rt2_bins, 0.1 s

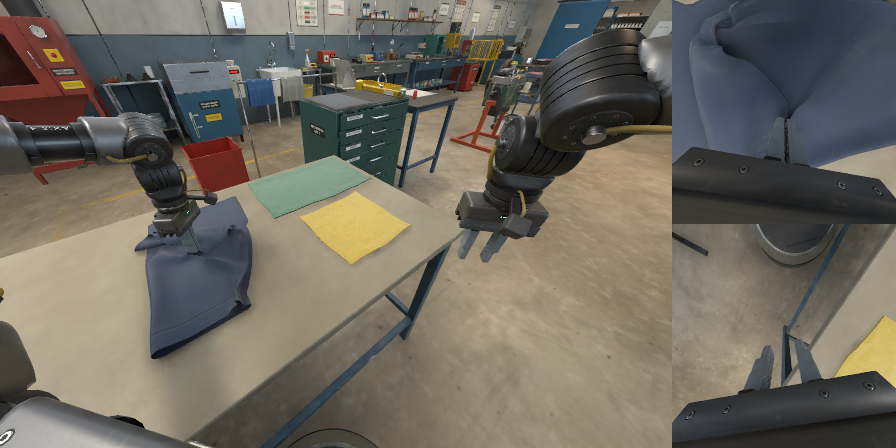R 476 -182 972, 0 0 -100, 1 100 0, 30. L 467 481 856, -10 -3 -99, -95 -28 10, 2. Base. Head 12 40. Camera 133 18 1291, 75 16 -64, 21 -98 0

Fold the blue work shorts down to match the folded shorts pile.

0 128 128 128 128 128 128 185 129 128 130 128 128 128 255 128 128 128 128 128
